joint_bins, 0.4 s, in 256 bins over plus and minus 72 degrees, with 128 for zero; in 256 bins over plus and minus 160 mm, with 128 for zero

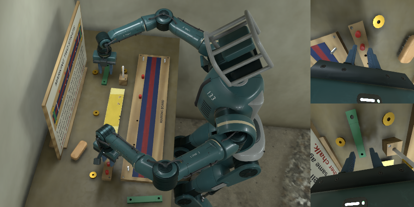R joints 100 39 -113 65 -76 79 -63, 580 -311 863, 0 0 -100, -100 8 0, 41. L joints 96 37 -105 84 96 -80 101, 528 202 852, 0 0 -100, 83 -56 0, 30. Torso joints 315. Base. Camera 398 1006 2262, -4 -62 -78, -100 0 5

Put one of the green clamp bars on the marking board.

125 130 127 123 128 126 122 96 126 128 128 128 127 130 128 70 128 128 128 128
